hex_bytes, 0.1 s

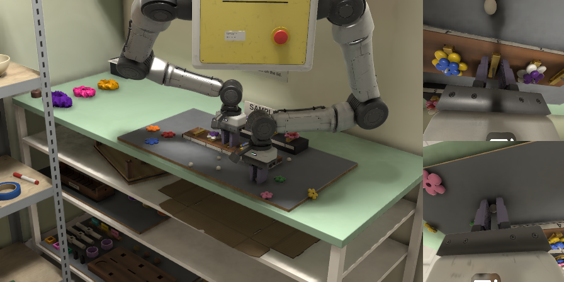R 154 812 1551, 0 100 0, -75 0 66, 15. L 74 790 1766, 0 100 0, -75 0 66, 22. Base. Camera 836, 1 41 91, 100 -1 0

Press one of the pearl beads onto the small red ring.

800800800800800800FED800800800800800800C35800800800
